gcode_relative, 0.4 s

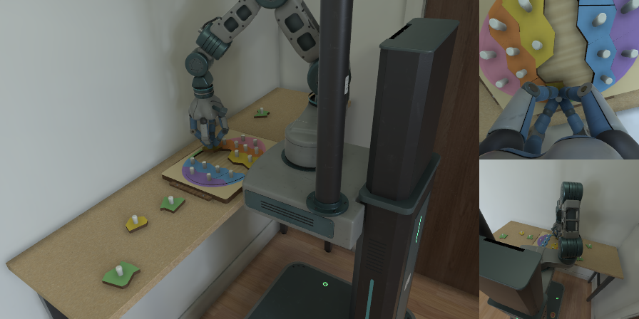R 425 -18 849, 0 0 -100, 89 46 0, 9, tips 0 -15 156, 14 0 157, 0 13 157, -14 0 157. Base. Camera -339 800 1454, 53 -67 -52, -81 -58 -8

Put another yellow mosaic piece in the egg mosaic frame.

G91 G1 X0.7 Y-2.3 Z-7.9 A0.0 B0.0 C0.0 S0.0
M100 (index) -0.9 -1.0 -0.5
M100 (middle) 0.0 1.0 0.7
M100 (ring) 0.5 -1.0 0.0
